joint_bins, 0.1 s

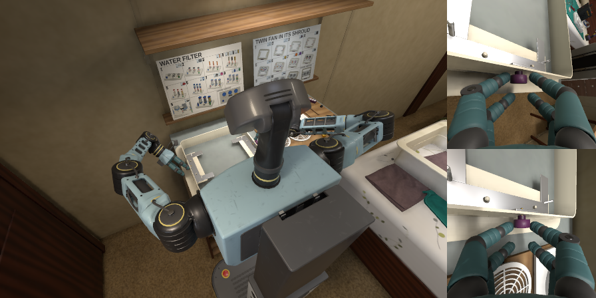R joints 72 89 -98 124 -117 26 -139, 471 -283 45, 59 35 -73, 78 -3 62, 23, tips 18 -19 131, 19 20 131, -19 19 131, -19 -19 131. L joints 83 26 -109 48 -37 94 -157, 482 140 45, -55 -52 -66, -78 4 62, 27, tips 19 19 131, 19 -24 131, -19 -18 131, -19 18 131. Torso joints 649. Base. Camera -188 204 828, 64 -27 -72, -44 -90 -6

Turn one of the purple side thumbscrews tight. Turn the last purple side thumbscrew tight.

129 127 129 127 139 133 121 14 128 129 127 128 125 127 128 125 126 128 131 126 130 132 128 135 127 123 128 27 128 123 125 128 134 126 128 135 126 128 121 126 128 128 128 128
